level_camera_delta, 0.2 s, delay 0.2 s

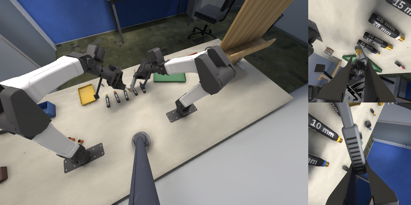R -118 526 464, -77 53 35, -58 -81 -4, 21. L -186 506 366, 66 73 17, -53 28 80, 28. Camera 626, 0 88 47, 100 0 0

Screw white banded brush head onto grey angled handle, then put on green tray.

R500499500500500500495 L498500509551576508497
